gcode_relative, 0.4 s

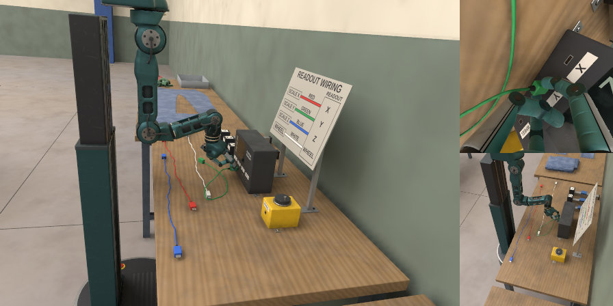R 420 15 45, 64 0 -77, 77 1 64, 28, tips 0 29 106, 16 9 153, -17 10 154. Base. Camera 84 -1224 620, 24 90 -37, 97 -22 9

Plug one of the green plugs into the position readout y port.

G91 G1 X3.0 Y0.8 Z-0.3 A0.0 B0.0 C0.0 S13.3
